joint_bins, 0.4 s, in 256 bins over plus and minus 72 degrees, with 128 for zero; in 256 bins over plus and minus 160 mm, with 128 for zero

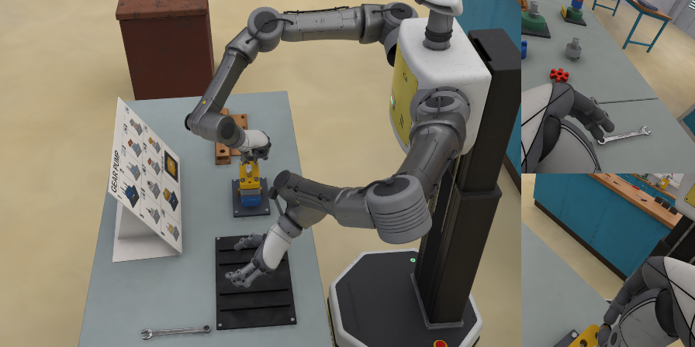R joints 96 20 -109 64 -52 100 35, 531 -30 128, 1 -19 -98, -93 -36 6, 0, tips 18 40 122, 19 63 124, 7 48 71, -11 45 62. L joints 81 83 -100 127 -153 72 7, 597 383 157, 76 -27 -59, -18 -96 21, 68, tips 12 -9 134, 26 -93 135, 7 -93 135, -11 -44 71. Torso joints 765. Base. Camera 555 1336 1279, -2 -75 -66, -100 6 -3

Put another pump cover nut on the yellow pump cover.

128 128 128 128 128 128 128 0 128 128 127 128 128 128 128 128 128 128 128 128 128 128 128 128 128 128 128 167 128 128 128 128 128 128 128 128 128 128 128 128 128 128 128 128
